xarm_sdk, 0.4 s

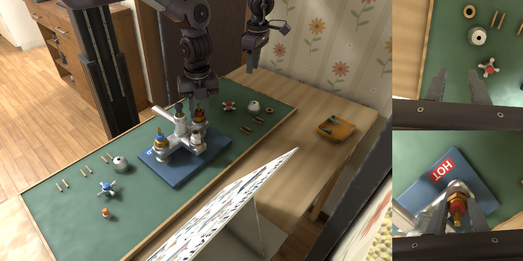R 448 77 112, 0 0 -100, 48 88 0, 29. L 418 342 159, 0 0 -100, 28 -96 0, 32. Base. Camera 934 -297 580, -60 45 -66, 62 78 -4
right.set_servo_cartesian([448.2, 76.8, 112.2, -179.9, 0.2, 151.5])
right.set_gripper_position(227)
left.set_servo_cartesian([417.8, 342.1, 158.7, 179.9, 0.2, 16.3])
left.set_gripper_position(249)
base.move(0.0, 0.0, 0.0)

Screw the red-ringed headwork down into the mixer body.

right.set_servo_cartesian([448.1, 77.3, 112.4, -180.1, 0.0, 101.1])
right.set_gripper_position(11)
left.set_servo_cartesian([417.8, 341.9, 158.7, 179.9, 0.1, 16.3])
